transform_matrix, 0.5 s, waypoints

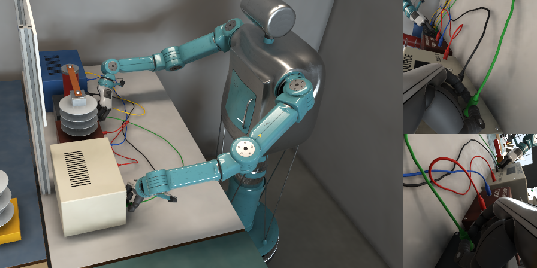R 645 -256 47, 48 -1 -88, 3 100 0, 2, tips 21 34 107, 19 57 106, 6 45 63. L 657 247 43, 44 3 -90, 4 100 5, 2, tips 20 -34 106, 19 -57 108, 7 -45 63. Base. Camera 947 1225 1158, -38 -70 -61, -91 39 13
right matrix: -0.877 0.029 0.479 0.645 0.026 1.000 -0.014 -0.256 -0.479 0.000 -0.878 0.047; gripper: 0.002; thumb: 0.021 0.034 0.107; index: 0.019 0.057 0.106; middle: 0.006 0.045 0.063
left matrix: -0.896 0.039 0.442 0.657 0.058 0.998 0.029 0.247 -0.440 0.052 -0.896 0.043; gripper: 0.002; thumb: 0.020 -0.034 0.106; index: 0.019 -0.057 0.108; middle: 0.007 -0.045 0.063
base: 0.000 0.000 0.000

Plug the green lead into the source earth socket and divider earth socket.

right matrix: -0.877 0.031 0.479 0.631 0.028 1.000 -0.014 -0.256 -0.480 0.001 -0.878 0.068; gripper: 0.013; thumb: 0.020 0.025 0.107; index: 0.018 0.067 0.106; middle: 0.006 0.044 0.066
left matrix: -0.896 0.036 0.443 0.644 0.055 0.998 0.031 0.247 -0.441 0.052 -0.896 0.066; gripper: 0.014; thumb: 0.018 -0.024 0.106; index: 0.018 -0.068 0.108; middle: 0.007 -0.044 0.067
